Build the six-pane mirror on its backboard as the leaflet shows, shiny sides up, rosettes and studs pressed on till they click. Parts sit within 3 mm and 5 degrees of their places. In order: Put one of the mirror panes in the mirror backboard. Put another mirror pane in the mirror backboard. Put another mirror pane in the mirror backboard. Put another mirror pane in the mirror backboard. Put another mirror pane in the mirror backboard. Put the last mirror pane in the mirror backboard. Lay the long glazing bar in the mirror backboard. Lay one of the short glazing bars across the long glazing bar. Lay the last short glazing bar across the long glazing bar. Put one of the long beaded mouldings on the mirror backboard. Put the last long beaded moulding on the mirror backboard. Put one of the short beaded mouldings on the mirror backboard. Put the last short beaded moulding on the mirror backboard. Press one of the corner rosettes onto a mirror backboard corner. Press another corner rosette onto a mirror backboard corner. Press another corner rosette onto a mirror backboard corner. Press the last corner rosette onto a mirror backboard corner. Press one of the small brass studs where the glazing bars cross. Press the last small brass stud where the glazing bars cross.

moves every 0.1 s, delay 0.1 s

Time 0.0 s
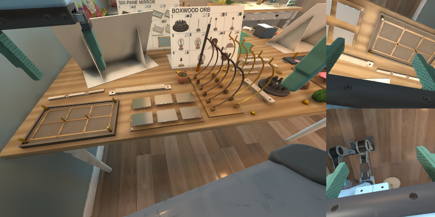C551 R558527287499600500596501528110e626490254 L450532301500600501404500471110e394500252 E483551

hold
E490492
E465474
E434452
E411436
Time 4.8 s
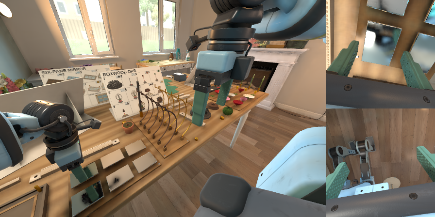C530 R524535306499600500571501570110e600498308 L429593306500600500561500421069e412528231 E455530

L500512500
L500508500
hold
L500501500
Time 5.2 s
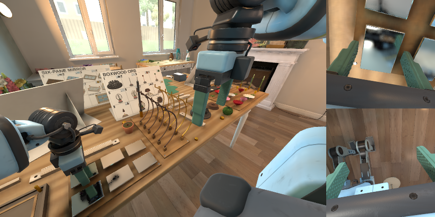C530 R524535306499600500571501570110e600498308 L429597306500600500561500421069e411530232 E455530

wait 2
L500500500500500500460
L500500500500500500460
L500500500500500500460
L500500500500500500460
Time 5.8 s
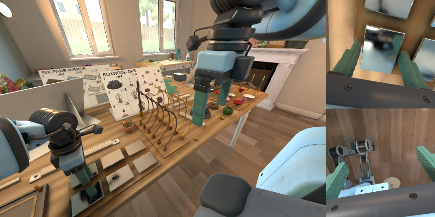C530 R524535306499600500571501570110e600498308 L429597306500600500561500421055e411530232 E455530

L500500500500500500490
L500500500500500500490
L500500500500500500490
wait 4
L499488500500499500500
L499477499500498500500
L496476494500493500500
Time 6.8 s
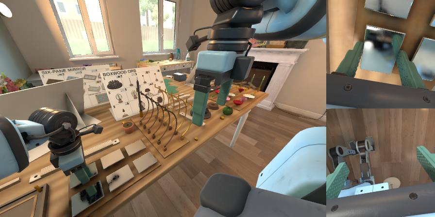C530 R524535306499600500571501570110e600498308 L429595306500600500561500421055e411529231 E455530

L494482489499488500500
L491485487500484500500
L490489485500482500500
L489491484500481500500
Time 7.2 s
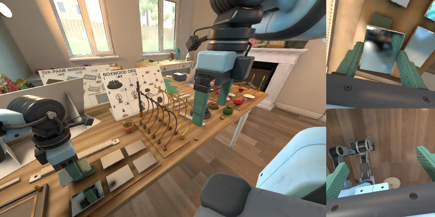C530 R524535306499600500571501570110e600498308 L426586301500600500576501435055e407522225 E455530

L489493485500481500500
L489495485500481500500e492489485
L489498484499481500500
L489498484499481500500
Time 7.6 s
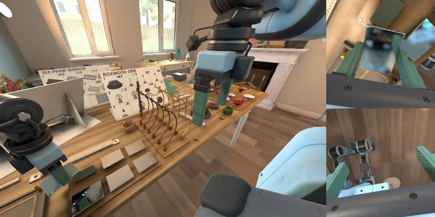C530 R524535306499600500571501570110e600498308 L421583294500600500591500460055e403518219 E455530

L488499485500481500500
L489499485500482500500
L489499485500482500500
L489499485500481500500
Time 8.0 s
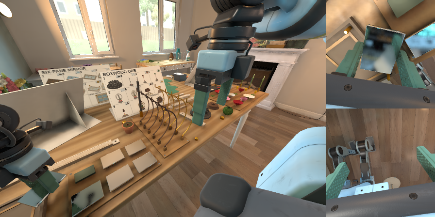C530 R524535306499600500571501570110e600498308 L416583287500600500599500487055e400516212 E455530

L489500485500481500500
L489500485500482500500
L488499485499481500500
L488499485499481500500
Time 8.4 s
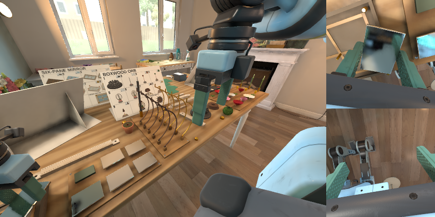C530 R524535306499600500571501570110e600498308 L411582281500600500599500516055e396514205 E455530

L489499485500482500500e491502484
L489499485500482501500e491503484
L489500484500481500500
L489499485500481500500e491505483
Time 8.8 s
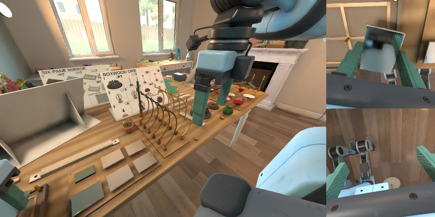C530 R524535306499600500571501570110e600498308 L406582274500600500590500544055e393514198 E455530

L489499485500481500500e491507484
L489500485499481500500
L489499485499482500500
L489499485500482500500e493506483
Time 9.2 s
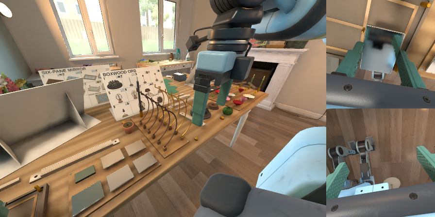C530 R524535306499600500571501570110e600498308 L401582267500600500573500568055e390516191 E455530

L489500485500481500500e492509483
L488500485500481501500
L488499485500482501500
L490500486500483500500
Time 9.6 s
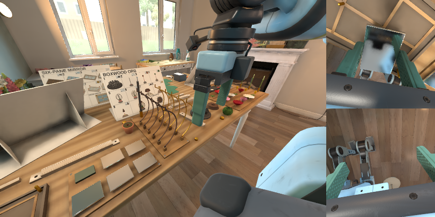C530 R524535306499600500571501570110e600498308 L396582262500600500553500585055e388518185 E455530

L490499487500483500500e496505485
L492499489499487500500e496507489
L494500493499491500500e497506492
L498500497
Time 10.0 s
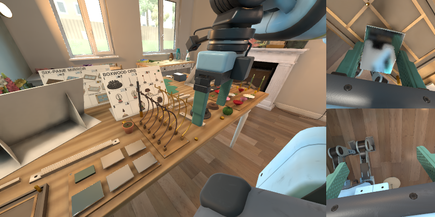C530 R524535306499600500571501570110e600498308 L392582255500600500530501595055e386520179 E455530

L500500499500499500500
hold
hold
L500499500
R500496500e501493496 L500495500e498505498
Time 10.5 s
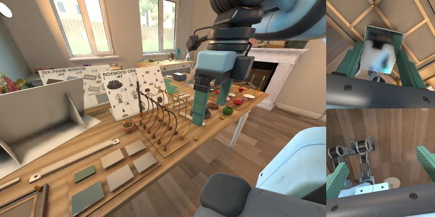C530 R524535306499600500571501570110e600498308 L391582255500600499528501596055e385520178 E455530

R501488499e502483492 L500487500501500500500e496507498
R501480499e503476490 L500480500e497502499
R501475499e502472489 L500475500e499498500
R500476500e501474491 L500476500e499496501
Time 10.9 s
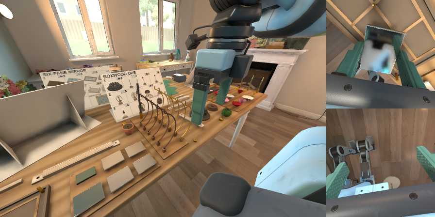C530 R524534307499600500571501570110e600496306 L390580256500600501528500596055e384526179 E455530

R499479500e501476493 L500479500e500494501
R500482500e501478495 L500482500e501492501
R500481500e501478495 L500481500e501491501
R500482501e501479496 L500481500e501492502
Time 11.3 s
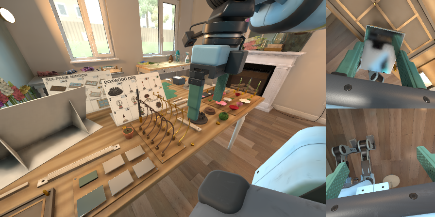C530 R522533308499600500571501570110e598492304 L388579258500600500528500596055e382532181 E455530

R500482500e501479496 L500482500e501493502
R499481500e500478496 L500482501e501494503
R499484501e500479497 L500485501e501496503
R500492501e501484499 L500493500e501501502
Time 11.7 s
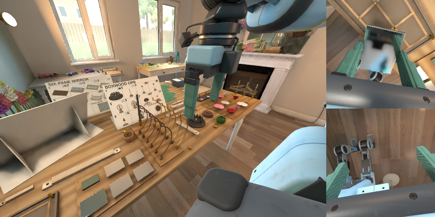C530 R520533310499600500571501570110e596492304 L387580259500600500528500596055e381538184 E455530

Re500493500 Le500505502
L500501500
R500500500
hold
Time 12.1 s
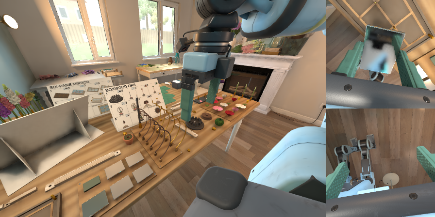C530 R519536311499600500571501570110e596493305 L386583260500600500528500596055e380543184 E455530

hold
B500499500
B500495501
B501490503
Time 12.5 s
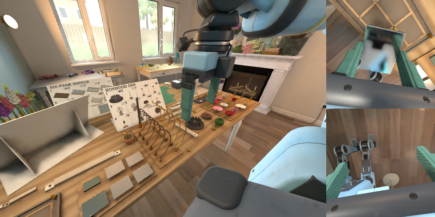C530 R519535311499600500571501570110e596493305 L386582260500600500528500596055e380543185 E455530

R501500501 B501485505
B501481506
B501477506
B502473507
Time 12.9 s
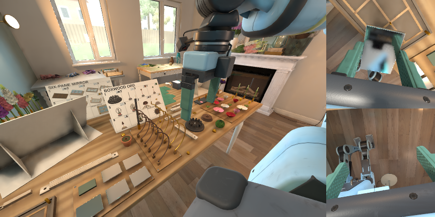C530 R519535311499600500571500570110e596493305 L386582260500600500528500596055e380543185 E455530

B502470509
L500500501499500500500 B502468510
L500500500 B502465510
B503464510
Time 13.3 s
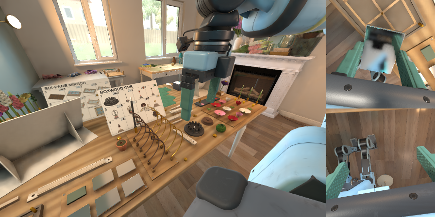C530 R519535311499600500571501570110e595493303 L386582260500600500528500596055e379543184 E455530

B503464510
B502464510
B502465510
B502467510
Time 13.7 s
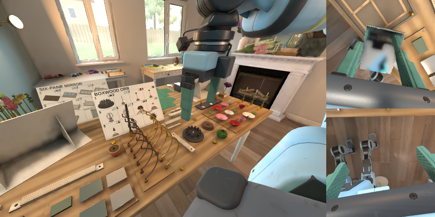C530 R519535311499600500571501570110e596493305 L386582260500600500528500596055e380543185 E455530

B502470509
B502472508
B502475507
B501480506
